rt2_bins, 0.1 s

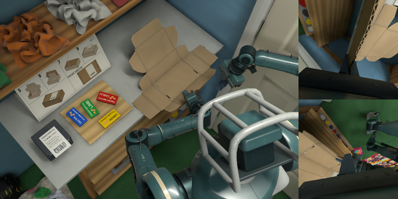R 406 -249 122, 2 34 -94, -100 3 -1, 0. L 483 -140 20, 85 -14 -51, 53 19 83, 3. Base. Camera -104 370 1360, 41 -23 -88, -43 -90 3

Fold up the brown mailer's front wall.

0 128 128 128 128 128 128 255 129 128 129 122 145 128 255 128 128 128
